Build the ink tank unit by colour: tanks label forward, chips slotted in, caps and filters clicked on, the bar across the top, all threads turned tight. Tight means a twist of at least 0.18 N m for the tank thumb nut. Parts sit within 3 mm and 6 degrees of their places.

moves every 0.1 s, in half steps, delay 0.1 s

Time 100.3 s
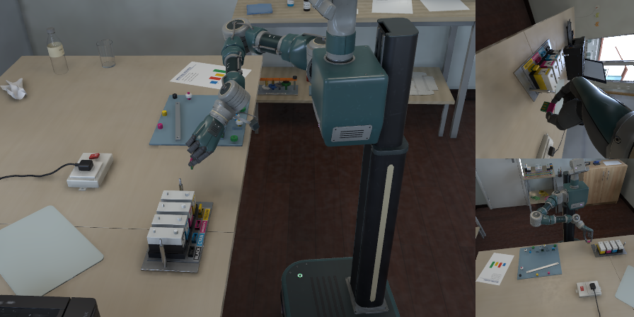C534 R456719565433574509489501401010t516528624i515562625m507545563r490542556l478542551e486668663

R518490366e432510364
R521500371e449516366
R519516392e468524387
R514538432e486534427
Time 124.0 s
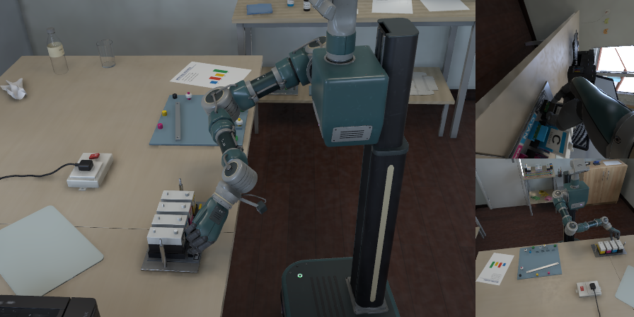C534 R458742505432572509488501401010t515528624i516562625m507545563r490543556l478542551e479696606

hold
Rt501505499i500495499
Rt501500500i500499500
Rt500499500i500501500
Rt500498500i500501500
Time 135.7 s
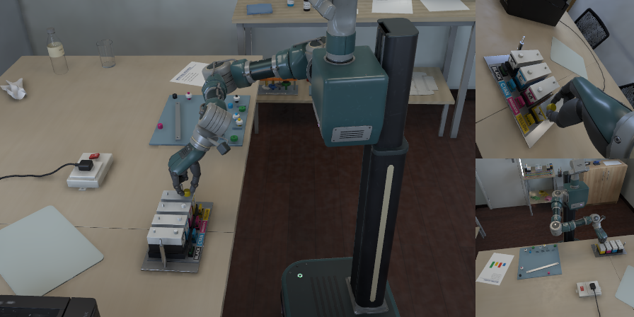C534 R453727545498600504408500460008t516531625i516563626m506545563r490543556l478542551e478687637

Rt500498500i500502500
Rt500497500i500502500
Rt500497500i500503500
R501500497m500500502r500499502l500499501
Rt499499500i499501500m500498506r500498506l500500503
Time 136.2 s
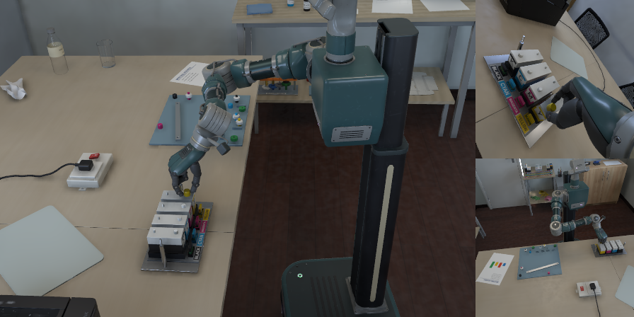C534 R453727545498600504408500460012t516528625i516565626m506545563r490543556l478542551e478687637

Rm500498507r500499504l500499503
R503494498m500500503r500497504l501498506
R503484498m500500502r500499505
R502476499t500506500i501493500m500500505r500499506l501499505
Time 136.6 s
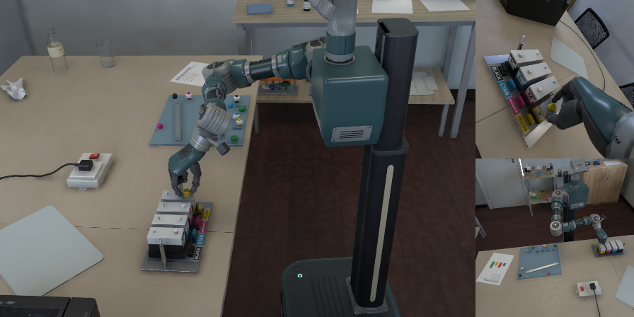C534 R453726545498600504408500460012t515528625i515566626m506544569r490540561l478540556e478687637

R502478499r500501504
R502484499t500506500i501493500
Rt499505500i500493500
Rt499505500i500493500
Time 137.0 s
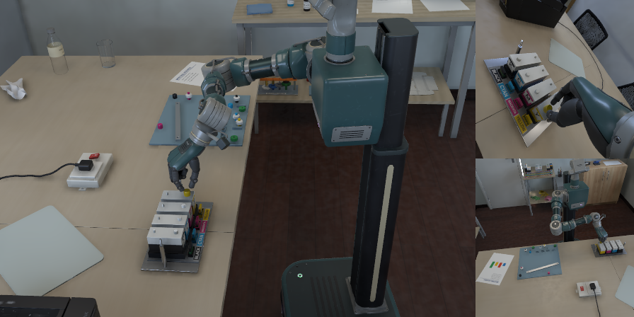C534 R453723545498600503408500460003t516533625i516560626m506543574r490540566l479539560e477685637

Rt500505500i501493499
Rt500506500i501495499
R502502496t500506499
R502506496t501505498i501494498r500500499l500500499
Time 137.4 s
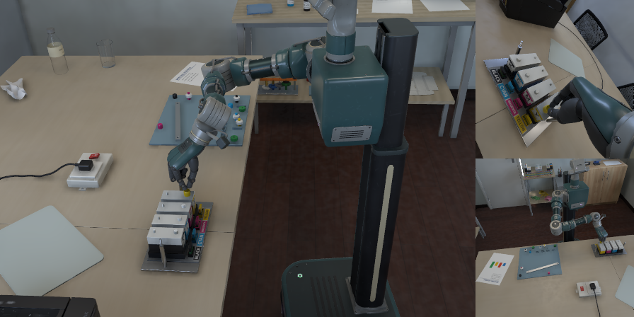C534 R453722545498600504408500460000t515539625i517552626m506543574r490540566l479539560e477685637

R502514499t501511496i502487496m500500497r500500497l500500497
R502518499t501504498i501494498l501500497
R503520501m500500497r500500497
R503526501t501508497i501492497m500500497r500500497l500501498
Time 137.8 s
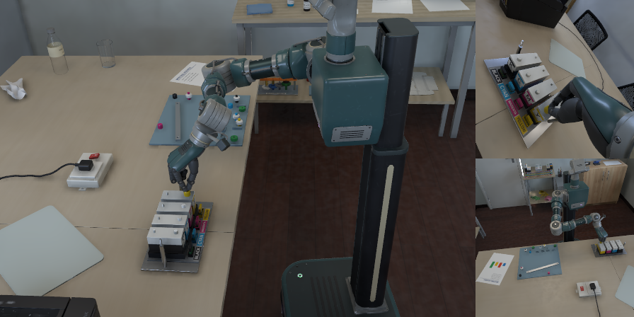C534 R453724545497600503408499460000t515540624i517550625m506543571r490540564l479539557e478686637

R503532501t501508498r500501498
R504534502
R504534502
hold
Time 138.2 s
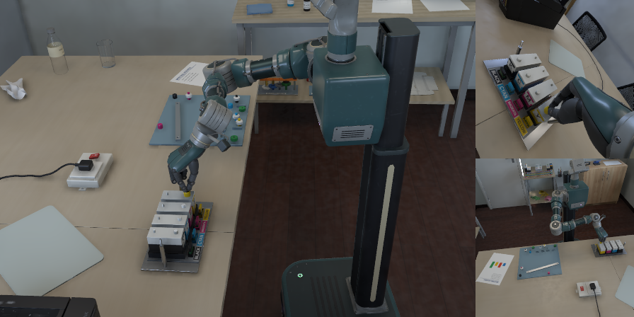C534 R452724545496600502409497460000t515539625i517549625m506543569r490541561l479540556e478687637

hold
R503516501503500498500e499498503
R503500501502500499500t501509497
R500480509500500500500t501503498i500499499m500500501r500500501l500499501
R496462525t501493499i499511501m500500504r500500502l500500502
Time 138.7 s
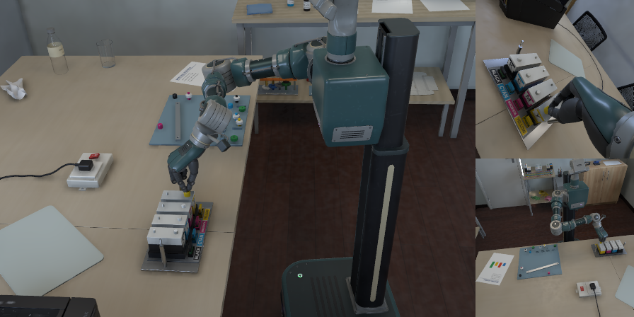C534 R452724545497600503409498460000t515539625i517549625m506543569r490541561l479540556e477686637

R486464563t500486500i498518500m500500505r500498503l500500502
R474478600t500486500i498517500r500499503l500500502
R467492620e547484611
R466498623499500498500t500496500i500504500r500500502l500500501e557482612
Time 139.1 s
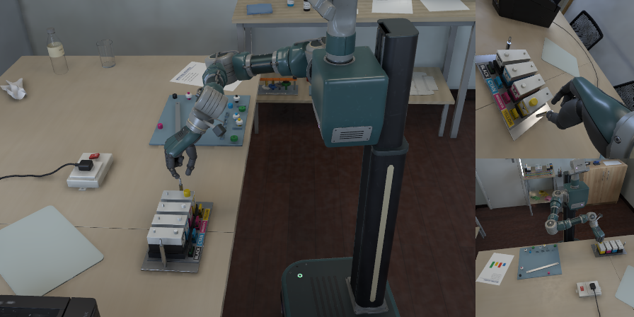C534 R448718561497600502409498460014t515526624i515567625m507543574r490540565l478540558e484682655

R465500621r500500501
R465500621l501500501
R465498621l501499501
R466500623501500497500
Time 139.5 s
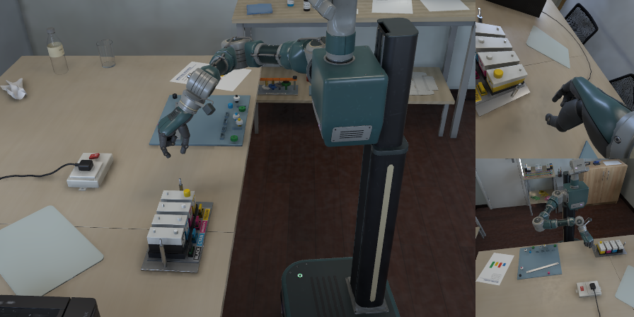C534 R441718584497600502409498460017t515524624i515569625m507543574r490540566l478540559e494680671

R465500621
R465500621e567482556
R465500621e562478548
R466500623500500500500
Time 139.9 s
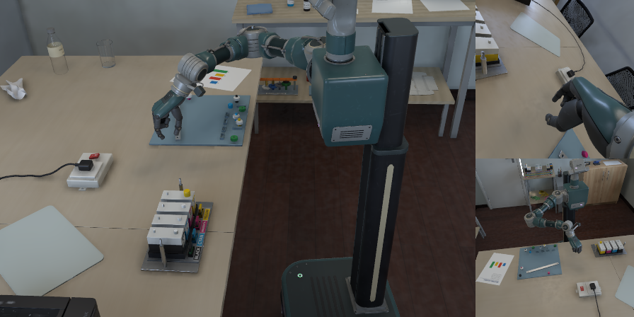C534 R433718613499600502409500459017t515524624i515569625m507543574r490540566l479539560e511675687

R465502621
R464506622
R465512621
R467518620502500499500
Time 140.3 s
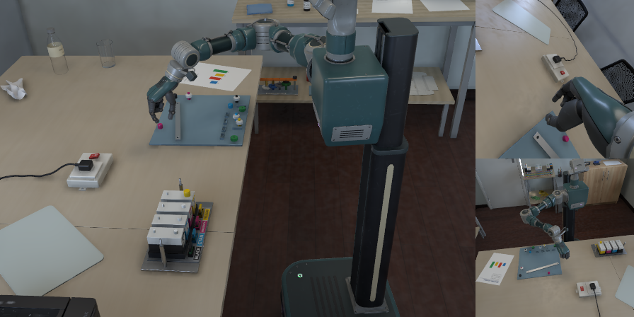C534 R426719640500600501409500459017t515524624i515569625m507543574r490540566l479539560e520674692

R469532615
R470548605
R478566582500500500500
R485574555e491520492
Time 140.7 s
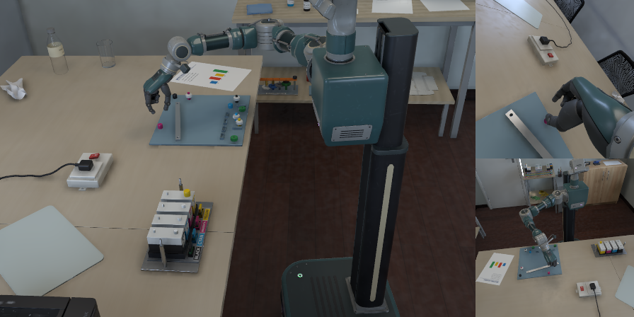C534 R419727663501600501409501459017t515524624i515569625m507543574r490540566l479539560e520676691

R494566526e489516493
R499546510
R502526499
hold
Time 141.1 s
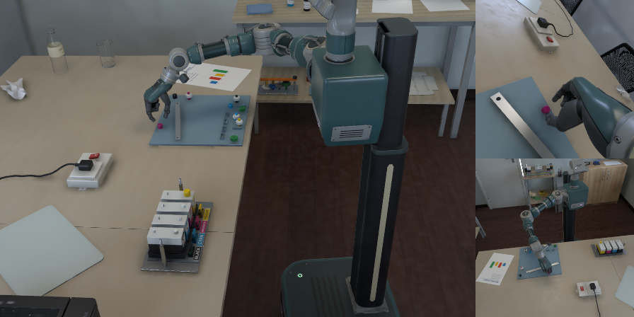C534 R418739669501600501409501459017t515524624i515569625m507543574r490540566l479539560e519679691

hold
hold
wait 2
R503496498
hold
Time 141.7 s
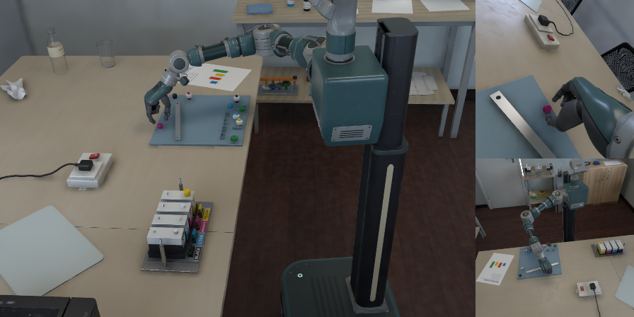C534 R418740669501600501409501459017t515524624i515569625m507543574r490540566l479539560e519679690

hold
R501498497
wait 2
R501506497500502500500
R501514497
R501522497
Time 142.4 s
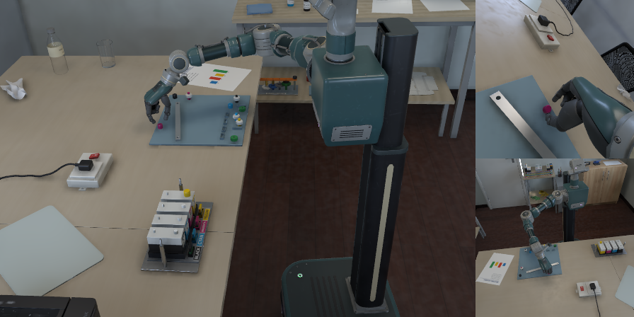C534 R418741669501600501409501459017t515524624i515569625m507543574r490540566l479539560e519679690

R502520499t500502500i500498500
R502516499t500504500i500496500
R502508499t500504500
R503502498500500500500t500504500i500496500
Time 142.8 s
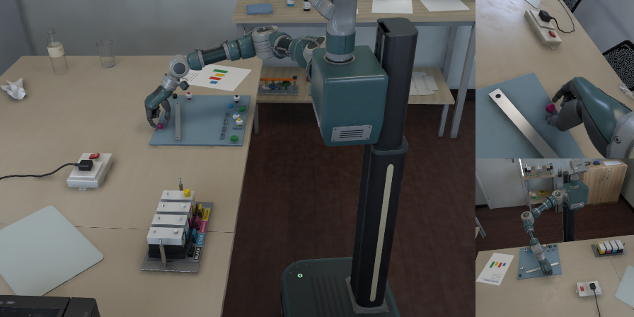C534 R417745669501600501408501460015t515526624i515567625m507543574r490540566l479539560e519681690

Rt500504500i500496500
Ri500496500
R501498497t500503500i500495500
Rt500504500i500495500
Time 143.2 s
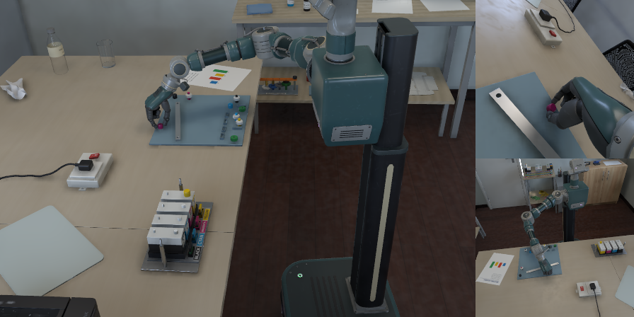C534 R418746669501600501408501460008t515530624i515562626m507543574r490540566l479539560e519681690

R501494497t500505499i500495499
R502476496t501511496i502490496m500500497r500500497l500500498
R504450491t502517494i503484493
R509420472i503485494m500500497r500500497l501500497
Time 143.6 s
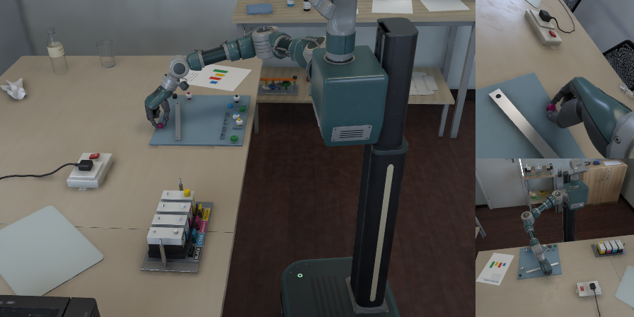C534 R417744669501600501409502460006t515531624i515561626m507544573r490540565l479539559e519681690

R517404449t501517495i502484494m500500497r500500497
R522410418m500500497r500500497l501501497
R528428396m500500497r500500497e497476502
R531450381
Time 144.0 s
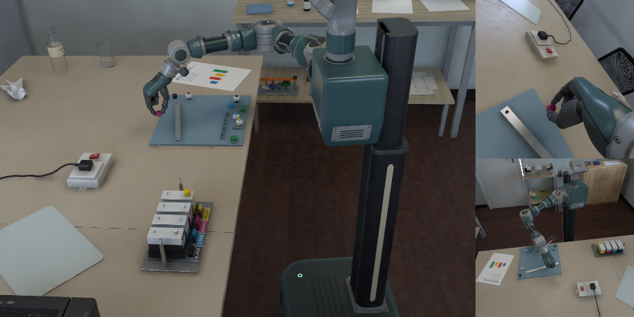C534 R420726659501600501408501460005t515532624i516560625m507544569r491540561l480539556e520675692

R533464375m500500497r500500497l500500498
R534478370
R534484370
R536492369t502517495m500500497r499501499l500501498
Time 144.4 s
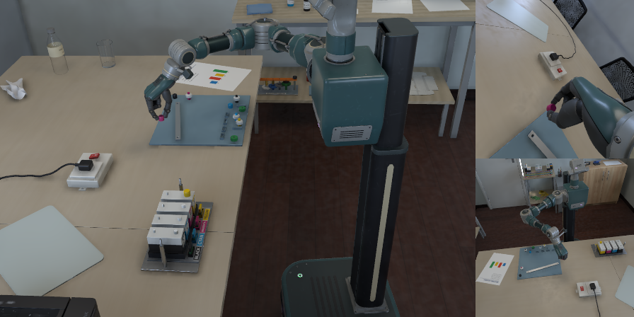C534 R426718633500600502408501460005t515532624i516560625m507544566r491540558l479540553e516674690

R536494369
R535498372499500498500e443510457
R535498372m500501499r500502499l500501499e437510446
R534498370e434512436
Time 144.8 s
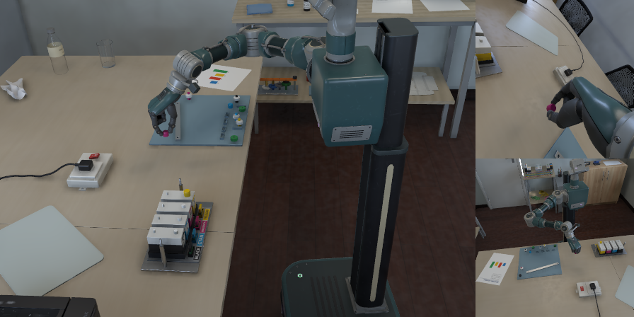C534 R433717606501600501408501460005t515532624i516560625m507544563r490540557l479541551e505676682

R536500369e432510429
R535500372
R535498372
R534496370
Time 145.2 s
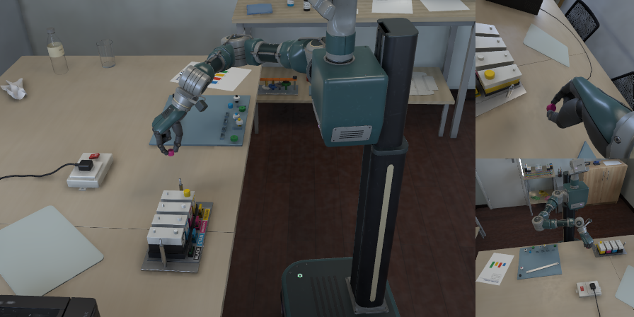C534 R440717576501600501408501460005t515532624i516560625m507545562r490542556l478542551e487679661

R534498370
R533502373e454504388
R533502375e462498386
R531508388
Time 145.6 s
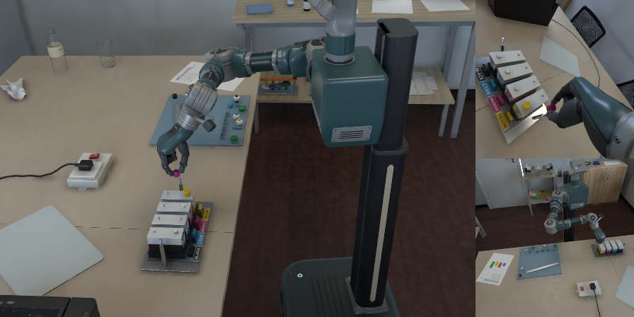C534 R446717552501600501408501460005t515532624i516560625m507545562r490542556l478542551e478680643

R525518407
R517526444
R508530477
R502522496
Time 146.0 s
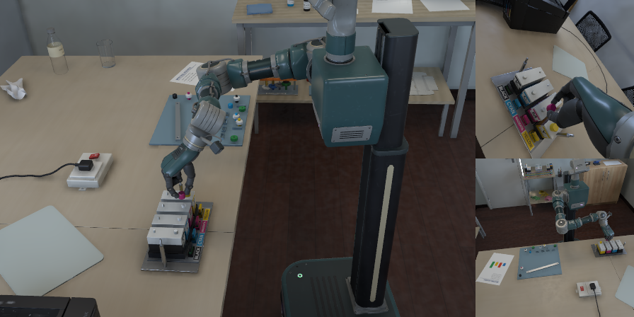C534 R451721532501600502408501460005t515532624i516560625m507545562r490542556l478542551e475683625

hold
hold
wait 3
R503500501
hold
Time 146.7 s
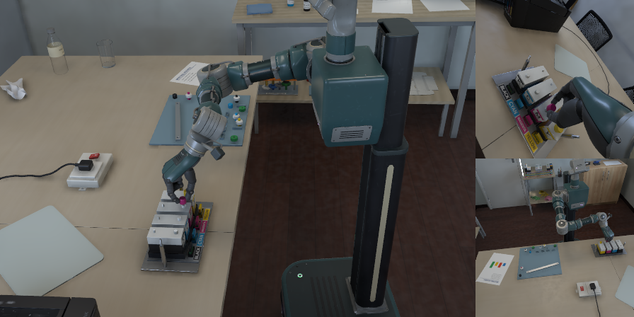C534 R451723532501600501408501460005t515532624i516560625m507545562r490542556l478542551e475684625

hold
hold
R501502497501500502500
R501506497505500501500
R502508496
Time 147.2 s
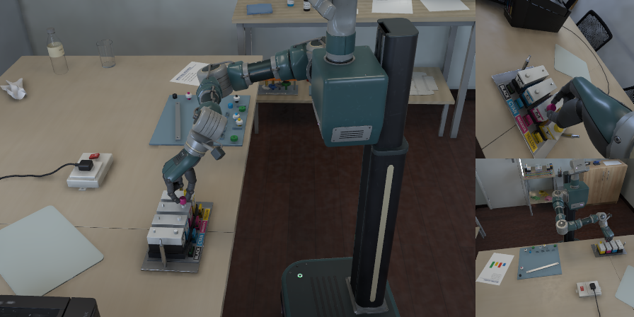C534 R451723532500600502408501460005t515532624i516560625m507545562r490542556l478542551e475684624

R502508496
R503510498
R502510499t503517494i503485495r500501499
R502510499
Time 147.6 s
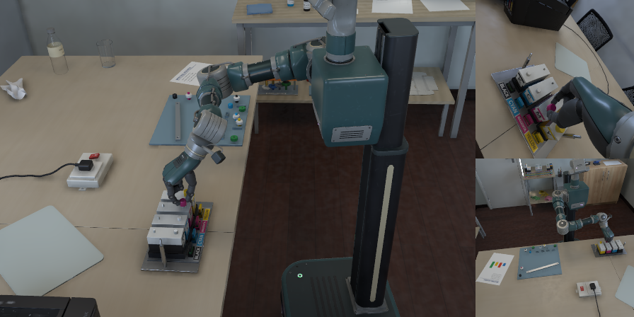C534 R451725532500600503408502460005t515532624i516560625m507545562r490542556l478542551e475684624

R502508499
hold
R501502497
hold
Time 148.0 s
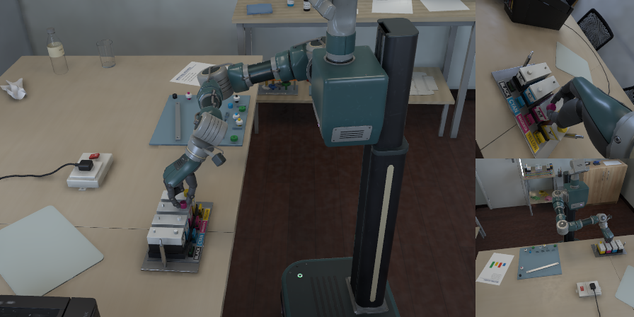C534 R451727532500600503408501460005t516533624i517561625m507545562r490543556l478542551e475685624

hold
hold
Rt501508498i500492498
Rt500501500i500500501
Rt500499500i500501500
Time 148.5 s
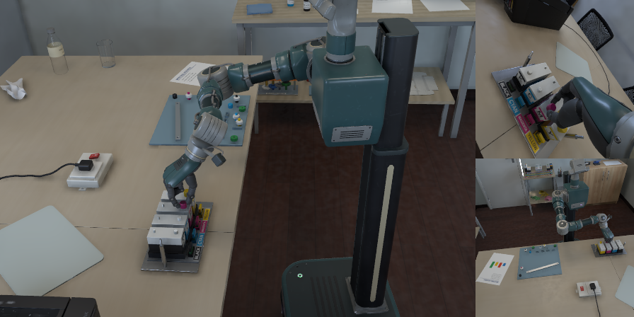C534 R451727532500600503408501460006t515532624i516561626m507545562r490543556l478542551e475685624

Rt500499500i500501500
Rt500498499i500502499
Rt500498500
Ri500502500
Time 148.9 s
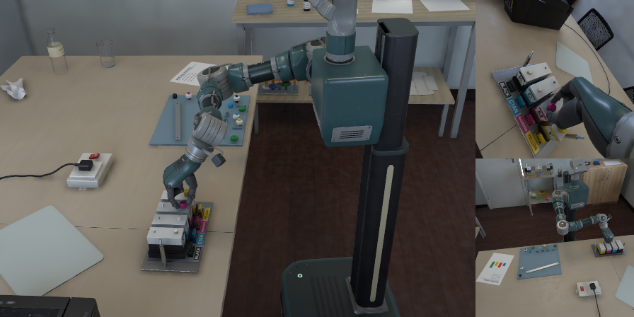C534 R451727532500600503408502460010t515529624i516564625m507545562r490543556l478542551e475686624

Ri500502500m500500502r500499501l500499501
R502494499m500499506r500499502
R502484499i499501500m500498507r500498506l500499504
R502476499t500505500i499496500m499499509r500498509l501498508
R503476498e496482500
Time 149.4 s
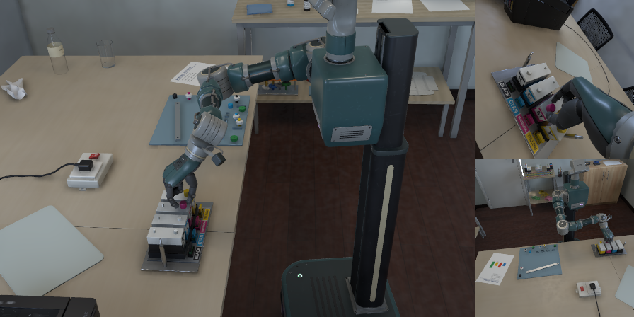C534 R451726532500600503408502460011t515528624i516565625m507543568r490541558l478541552e475685624

R503484498i500495500
Rt500504500i501495500
Rt500504500i501495500
Rt500504500i501495500
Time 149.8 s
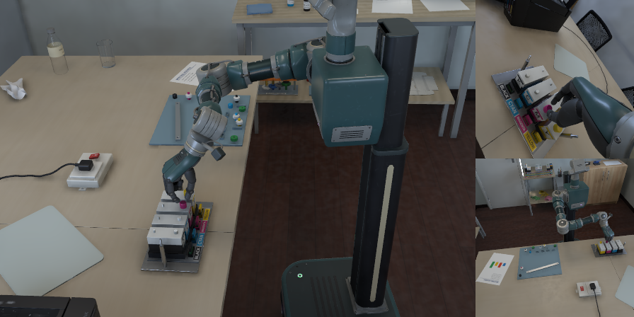C534 R451722532500600503408502460003t515534624i516560626m506543574r490540566l479539559e474682624

Rt499504500i500495500
R502502499t499504500i500495500
R502506499t500504500i500495500
R502514499t500504500
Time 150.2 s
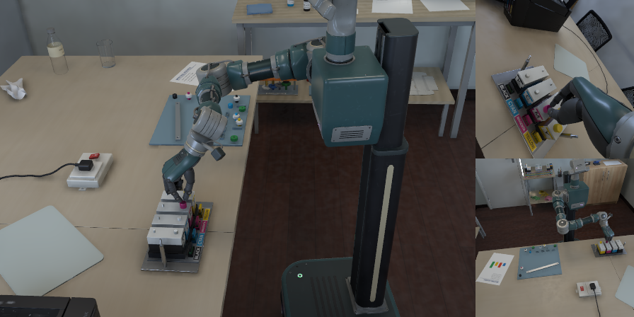C534 R451723532500600503408502460000t515539624i516553626m506543574r490540566l479539559e474683624

R502518499t501504499i501495498
R502518499t501505498i501494498m500500498r500501498l500501499
R502524499t501509497i501492497m500500497l500501498
R503530498r500500497l500500498
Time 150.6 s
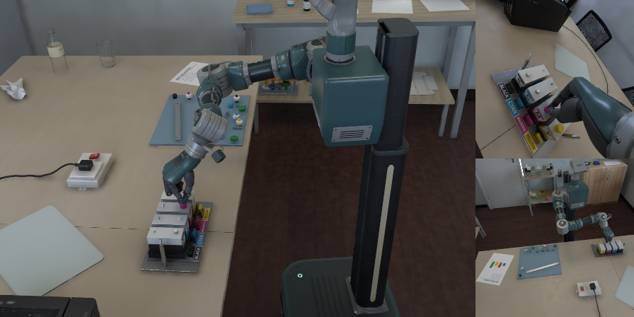C534 R451724532499600503408501460000t515539625i517550625m506543573r490540565l479539559e475684624

R504530500i501492497m500500497r500500497l500500498
Rt501511497i501491497l500500498
Rt501509497i501493497l500501498
R504532500
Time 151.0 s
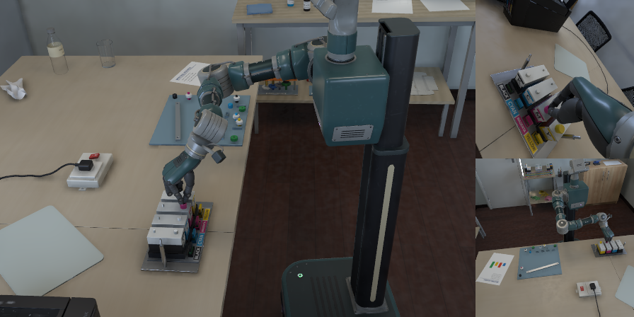C534 R451724532499600503408500460000t514539625i517550625m506543569r490541562l479540556e475684624

hold
R504522500
R502508499500500500500
R502490503t501508498i501495498l501500501
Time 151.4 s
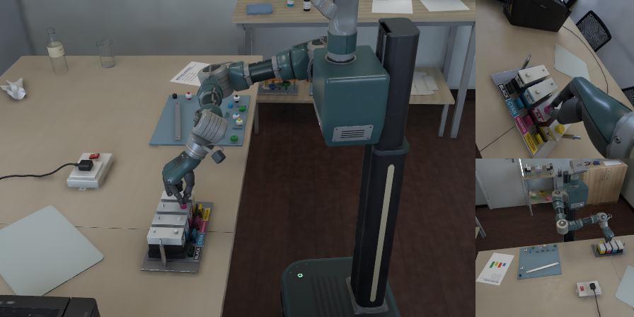C534 R451724532499600503408501461000t514538624i517550625m506543569r490541561l478540555e475684624

R503470514t501499499i499505501m500500502r500500502l500500502
R510462545t501490500i498517502m500500504e501478543
R516470588t501487500i498523502m500500505l500500502e512482590
R517486619i499516499r500500502l500500502e527492620
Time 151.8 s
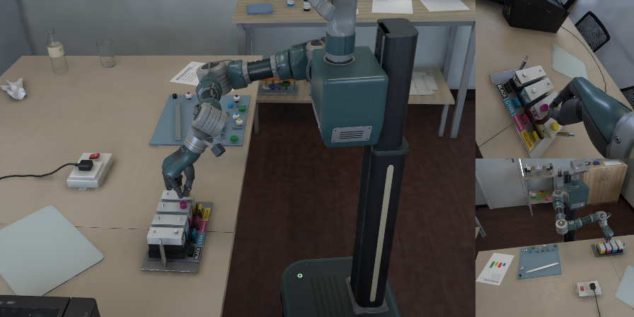C534 R451719538499600503408500460002t515533624i516557627m506543572r490541563l478540557e475681634

R519496630e541498629
R521500629r500500502l500499501e555500628
R521500626l501499501e567494630
R521500626e579488623
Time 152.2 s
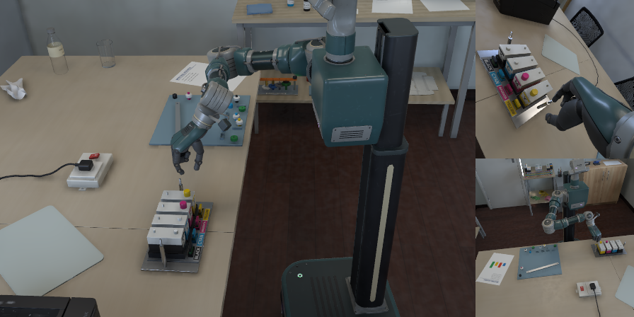C534 R455718562499600502408500461016t515525625i515569625m506543574r490541565l478540559e483681654

R521500626e593486619
R521500626e607478614
R520500624
R521500626499500498500
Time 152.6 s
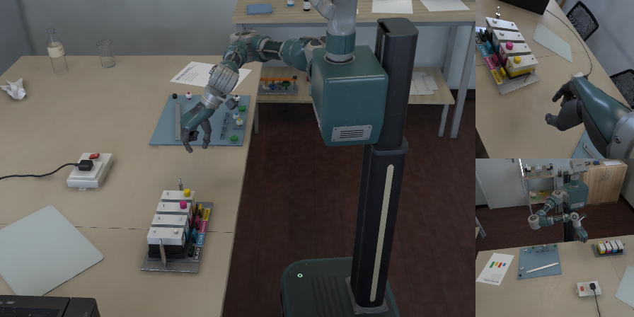C534 R459718590499600502408500460017t515524625i515569625m506543574r491541566l479539559e502677679

R523500625
R523500625
R523500625
R522500628
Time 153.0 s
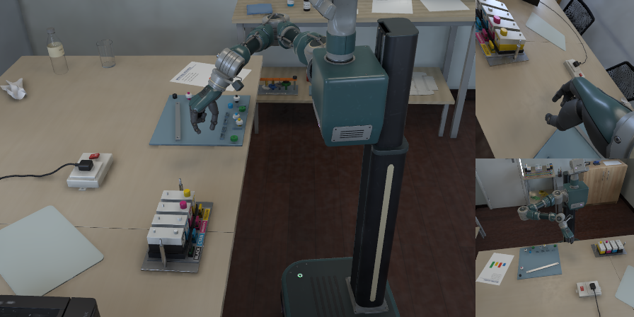C534 R464718620500600502408500460017t515524625i515569625m506543574r491541566l479539559e538668698

R524500627500500500500
R524500627
R524500627
R526502626e592470491
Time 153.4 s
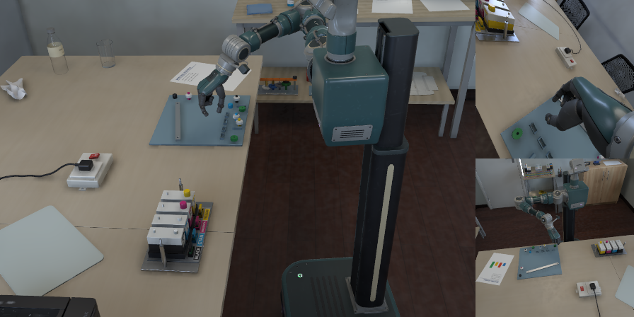C534 R469718644500600501408500460017t515524625i515569625m506543574r491541566l479539559e558661701

R527504625e576482489
R526506626
R526512626
R527526620
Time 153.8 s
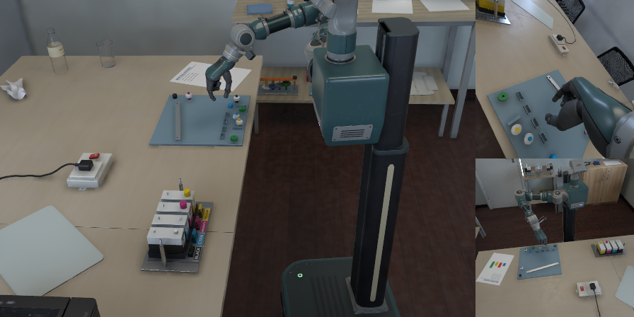C534 R475720674500600501408500460017t515524625i515569625m506543574r491541566l479539559e577655698

R527540616
R523556597
R517572571
R510572542
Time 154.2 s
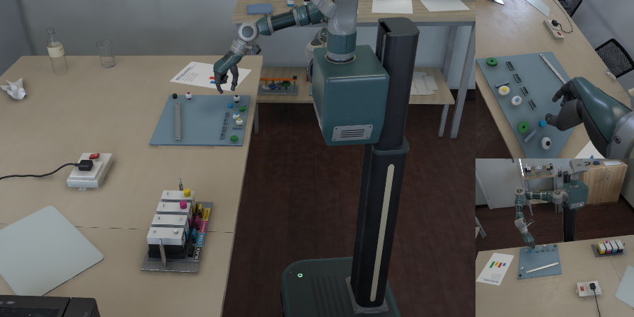C534 R481729697500600500409500459017t515524625i515569625m506543574r491541566l479539559e578657698

R505558520
R502536503
R501516497
hold
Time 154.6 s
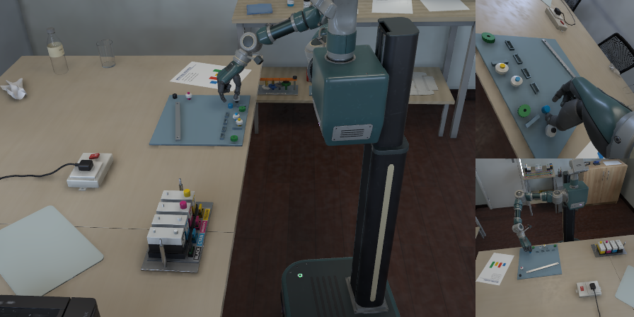C534 R481740702500600501409500459017t515524625i515569625m506543574r491541566l479539559e576658699

hold
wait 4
R500498496
hold
R501498497
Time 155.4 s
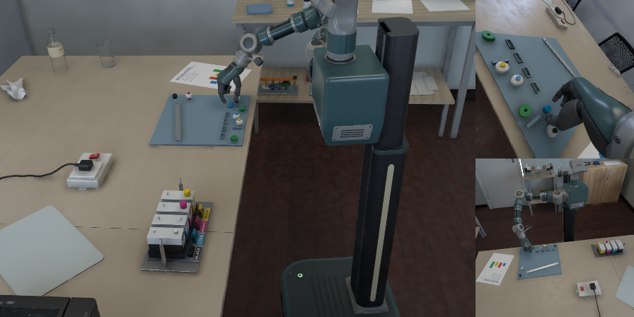C534 R481740701500600501409501459017t515524625i515569625m506543574r491541566l479539559e575658699

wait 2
R502506499
R503514498
R502518496
R501518497t500504500i500499500
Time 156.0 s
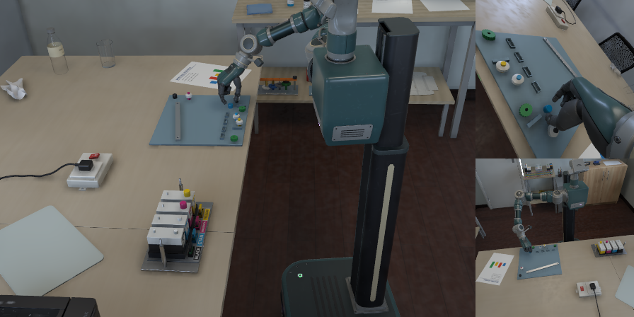C534 R482742701500600501409500459017t515524625i515569625m506543574r491541566l479539559e575658699

R501514497t500506500i500496500
R502510499t500506500
Rt500505500i500496500
Rt500505500i500496500
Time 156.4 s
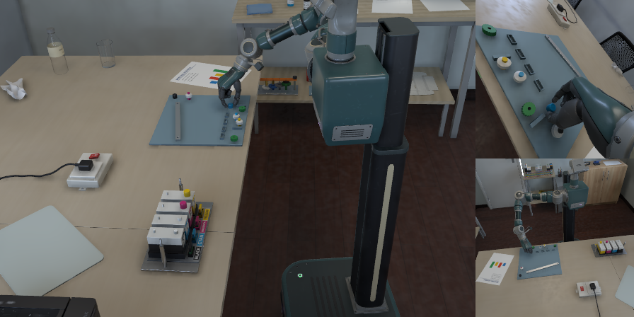C534 R482745701500600501409501459010t515529625i516566625m506543574r491541566l479539559e574659699

Rt500505500i500496500
Rt500503500i500498500
R501498497t500506498i500495498m500500499
R501494497t501512495i502488496m500500497r499500497l500500498
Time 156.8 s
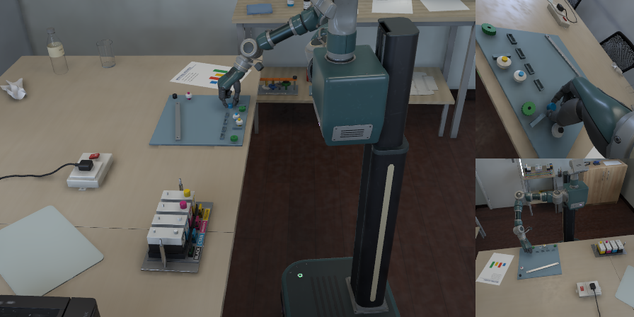C534 R482745701500600501409500459006t515533625i516564626m506543574r491541566l479539559e574659699

R500474496t501517493i502483494
R500450491i502484495m500500497r500500497l501500497e520496495
R495422471m500500497r500500497e522494494
R489404444t502515495m500500497l501500498
